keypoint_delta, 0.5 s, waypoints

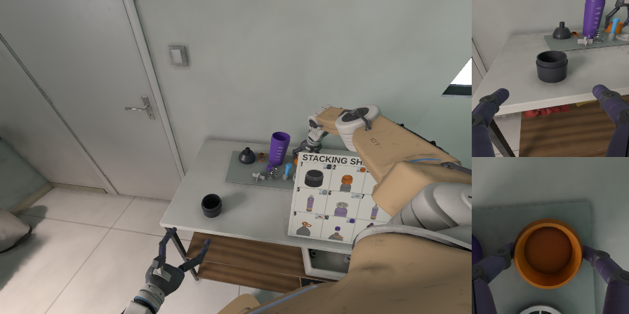R 362 535 642, 8 95 30, 97 0 -25, 74, tips 0 -48 146, 0 42 146. L -145 506 223, 29 24 93, 96 0 -29, 104, tips 0 61 146, 0 -60 147. Base. Head -33 39. Camera 576, 0 63 78, 100 0 0

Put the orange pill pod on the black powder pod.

R500457500514501496486501503t500527496i500462491 L500500500504500499496500501t500500500i500500500
